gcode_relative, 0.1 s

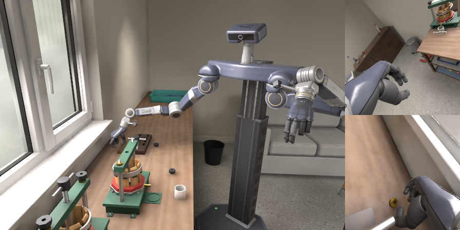R 468 -633 43, 0 0 -100, 99 -13 0, 21, tips 17 22 107, 17 72 108, 6 43 74, -10 40 66, -22 39 60. L 397 379 404, 0 0 -100, -98 -17 0, 16, tips 15 -31 125, 24 -63 125, 6 -63 125, -10 -41 66, -21 -39 60. Base. Camera 1238 610 735, -68 -66 -31, -70 72 1

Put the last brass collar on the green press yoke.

T1 G91 G1 X-0.6 Y-0.5 Z-1.1 A0.0 B0.0 C0.0 S21.2
T2 G91 G1 X0.0 Y0.0 Z0.0 A0.0 B0.0 C0.0 S16.6
